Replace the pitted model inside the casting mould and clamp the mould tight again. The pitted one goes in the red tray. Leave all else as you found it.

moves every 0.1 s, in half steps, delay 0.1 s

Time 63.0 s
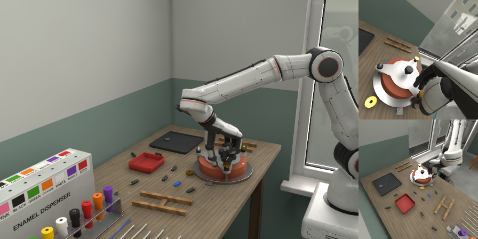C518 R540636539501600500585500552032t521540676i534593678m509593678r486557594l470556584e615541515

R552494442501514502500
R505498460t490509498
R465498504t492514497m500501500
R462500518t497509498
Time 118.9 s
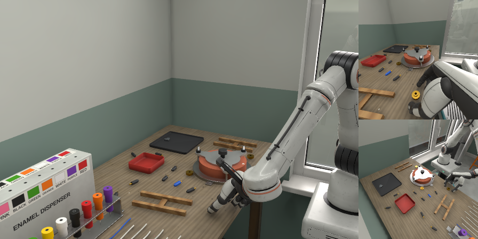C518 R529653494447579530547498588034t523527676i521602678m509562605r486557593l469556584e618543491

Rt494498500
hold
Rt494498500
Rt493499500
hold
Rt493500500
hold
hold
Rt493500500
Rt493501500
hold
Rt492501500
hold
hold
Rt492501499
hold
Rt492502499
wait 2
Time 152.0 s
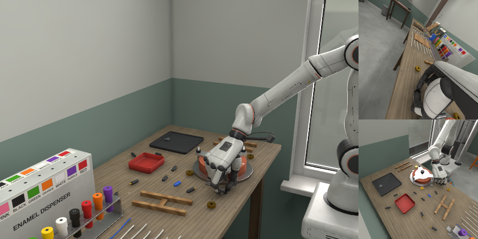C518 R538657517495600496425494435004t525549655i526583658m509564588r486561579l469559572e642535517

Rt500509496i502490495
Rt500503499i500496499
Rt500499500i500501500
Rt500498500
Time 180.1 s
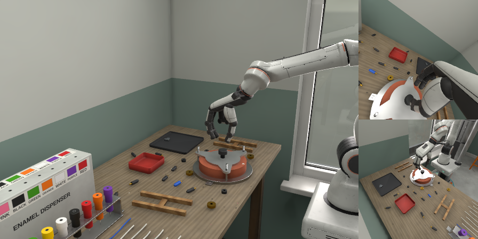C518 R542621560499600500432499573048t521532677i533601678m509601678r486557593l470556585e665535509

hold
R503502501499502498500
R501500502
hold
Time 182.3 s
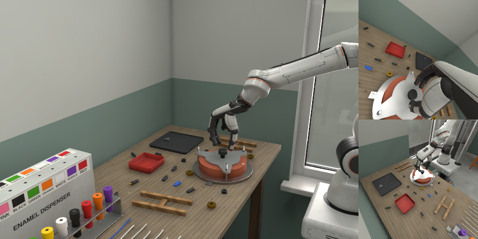C518 R542631560500600500436500577050t521531677i533602678m509602678r486557594l469556585e662535511

R502530499
hold
hold
hold
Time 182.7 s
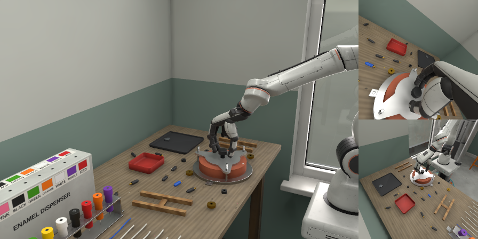C518 R542635560500600500436500577050t521531677i533602678m509602678r486557594l469556585e661535511

Rt500505500i500498500m500498500
Rt500507500i500495500m500495500
hold
Rt500505500i500495500m500495500
Rt500505500i500495500m500495500
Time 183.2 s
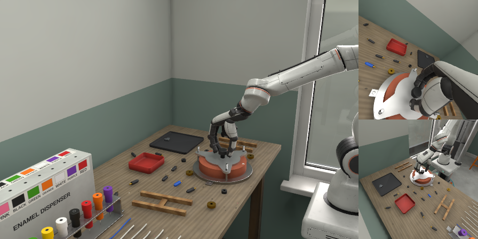C518 R542635560500600500436500577039t521537677i533597678m509598678r486557594l469556585e661535511

Ri500495500
Rt500505500i500495500m500495500
Rt500504500i500495500m500495500
Rt500505500i501500500m500501500
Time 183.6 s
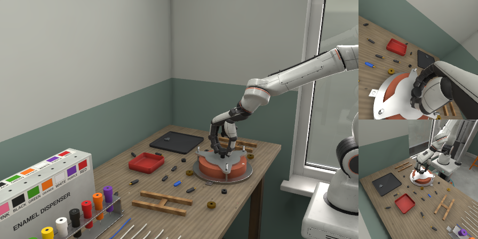C518 R542635560500600500436500577030t522542677i534592678m509593678r486557594l469556585e661535511

Rt500508497i499496498m500496498r500500499l501500499
Rt502526491i498487496m499488495r500501496l501500496
Rt504541483i497478493m499479491r500500496
Rt505544481i497477492m499478490r500500496l501501496
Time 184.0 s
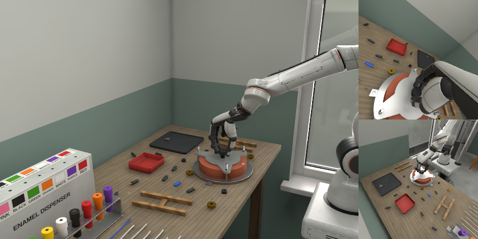C518 R542635560500600500436500577025t522545676i534591678m509592677r486557591l470556582e661535511

R501498502t505544481i496477492m499478491r500500496l501501496
Ri496477492r500500496
Rr500501496l500501497
Rm499478490r500501496l500501497
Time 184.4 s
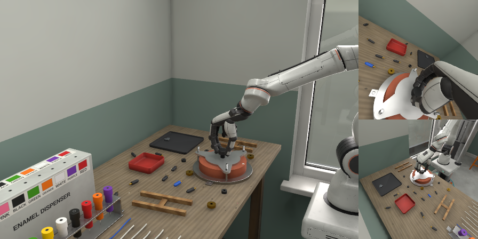C518 R542635560499600500436500577024t522545676i534590678m509591677r486557586l470557578e661535511

hold
Rr500501496l500501497
hold
Rr499501497l500501497
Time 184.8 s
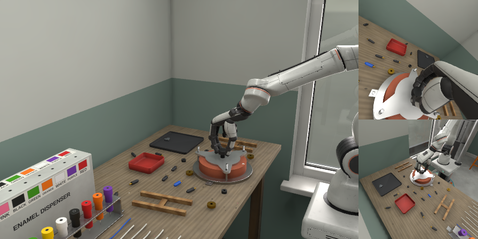C518 R542635560499600500436500577024t522545676i534590678m508591677r486558582l469558575e661535511

hold
Rr499502498
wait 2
R500494500
R501488502
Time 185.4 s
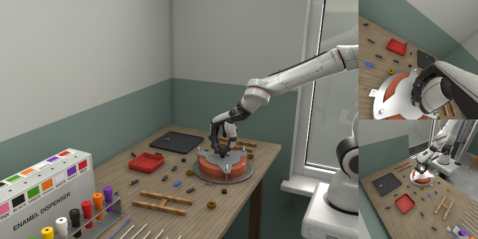C518 R542635560500600500436500577024t522545676i534590678m508591677r485560579l469559572e661535511

R501480502
R500472500
R500468500
R503466501
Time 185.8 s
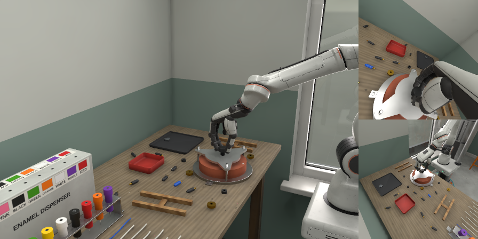C518 R542631560500600500436500577024t521545676i534590678m508591677r485560579l469559572e662535511

R503466501
R500466500
R500470500
R501474502
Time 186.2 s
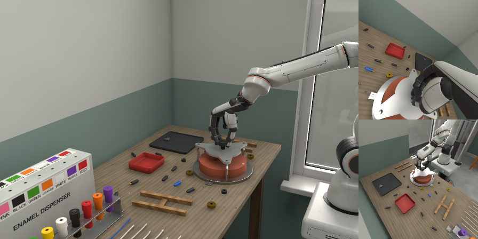C518 R542624560500600500436500577024t521545676i534590678m508591677r485560579l469559572e664535510

R501476502
R503482501
R502488499
hold
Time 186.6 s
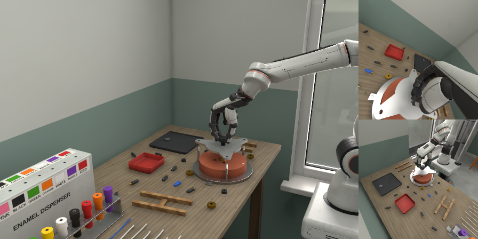C518 R543621560500600500436500577024t521545676i534590678m508591677r485560579l469559572e665535510

hold
hold
R507490517500502500500
R514484536500504500500
R524486560500506500500
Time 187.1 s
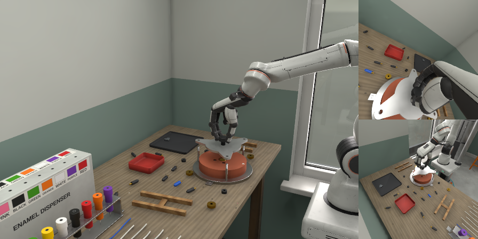C518 R543621561500600500436500577024t521545676i534590678m508591677r485560579l469559572e665535510

R530494575500508500500
R533500585500510500500
R534502586503510501500
R535508588503510501500
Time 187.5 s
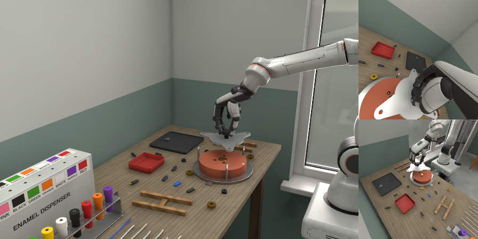C518 R549620578500600499441501581024t521545676i534590678m508591677r485560579l469559572e662535507

R535512588502510499500
R534516586502510499500
R534518586503510501500
R535524584503510501500
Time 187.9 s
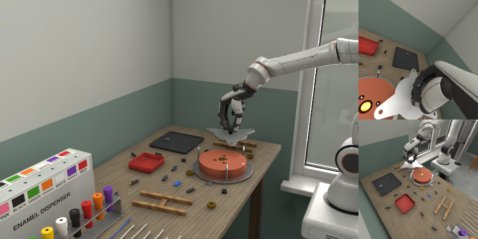C518 R557624597500600499447501585024t521545676i534590678m508591677r485560579l469559572e656534510

R533530580503510501500
R530542575502510499500
R528550567503508498500
R519556549504506500500
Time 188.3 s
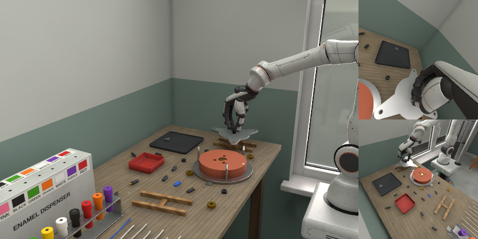C518 R563632614500600498453501588024t521545676i534590678m508591677r485560579l469559572e648534517

R512552528503504501500
R506540510
R503524501
R501510497
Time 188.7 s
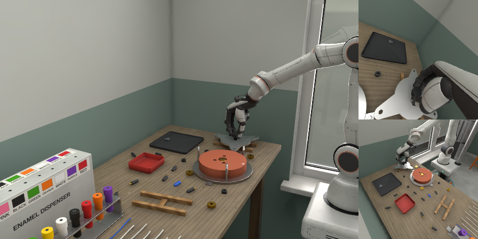C518 R565642620500600499455501589024t521545676i534590678m508591677r485560579l469559572e645535521

hold
hold
R502502499t502523493i498488497m500489496
Rt501500500i500499500m500499500
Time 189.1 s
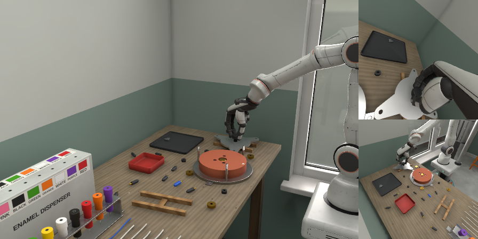C518 R565643620499600500455500589025t521545676i534590678m508591677r485560579l469559572e645535521

Rt500499500i500501500m500501500
Rt500499500i500502500m500502500
Rt500499500i500502500m500502500
Rt500498500i500502500m500502500
Rt500490500i500508500m500508500r500500504l501498504
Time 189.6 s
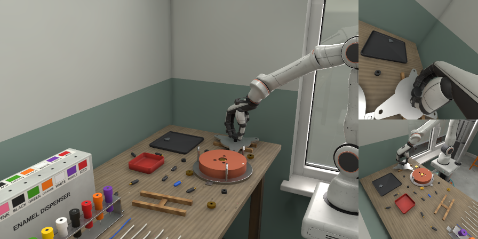C518 R566643620500600500455500589030t522542677i534593678m508594678r485560579l469559572e645535521

Ri499509500m501510500r500498505l500498504
Rt500494500i499505500m501506500r501496506l501497508
Ri499500500m501500500r500498507l500499505
Ri500498500m500496500l501500505
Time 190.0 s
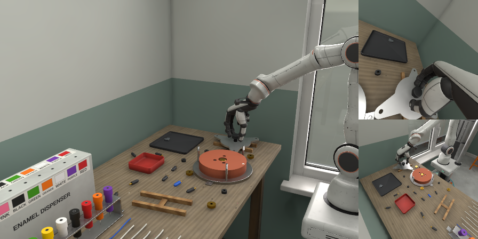C518 R566643620500600500455500589047t521533677i533601678m509603678r486557585l469556578e645535521

Rr500500506l501500502
Rr500500503l501500502
Rr500500503l500500502
Rr500500502l500500502
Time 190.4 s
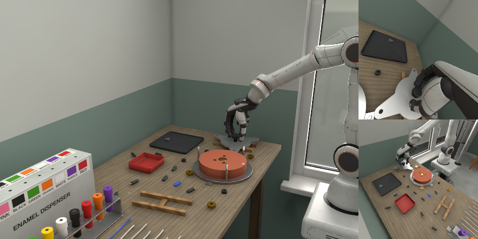C518 R566643620500600500455500589044t521534677i534599678m509599678r486557592l469556583e645535521

Rr500500502
Rl501499501
Rl501499501
hold
R500486500t500494500i500506500m500506500
R499464498t500489500i500511500m500512500
R497452490t500484500i500516500m500516500
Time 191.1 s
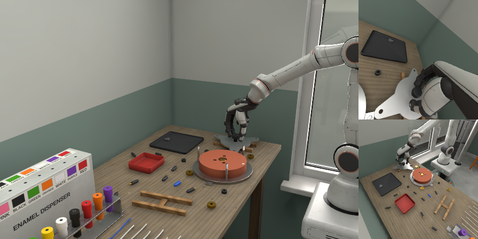C518 R565641620500600500455500589050t521531677i534602678m509602678r486557594l470555585e646534520

R492460475t500485500i500515500m500515500
R482472450
R470480425
R464486410500498500500
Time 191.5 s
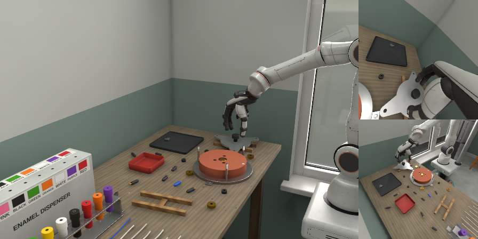C518 R562634612499600500455500589083t521515677i534619678m509619678r486557594l470555585e650534514

R461490402
R463494401
R460498400497498499500
R461500402
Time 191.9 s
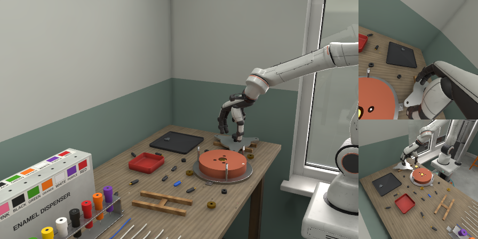C518 R554632591499600501455499589084t521514677i534619678m509619678r486557594l470555585e656534510

R461502402497498499500
R462504404
R462508408497498499500
R468510421
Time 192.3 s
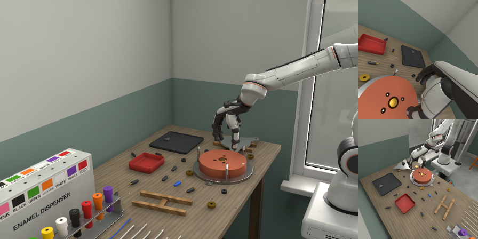C518 R545632570500600501454499589084t521514677i534619678m509619678r486557594l470555585e658534512

R477510441
R486508464496498500500
R495504484
R501502497
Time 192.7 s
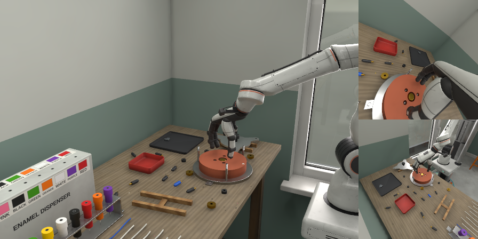C518 R541634559500600501453499588084t521514677i534619678m509619678r486557594l470555585e656534513

hold
R501500502
Rt500497500i500504499m500501500
Rt500482500i500521495m500512498r499501506l500500502
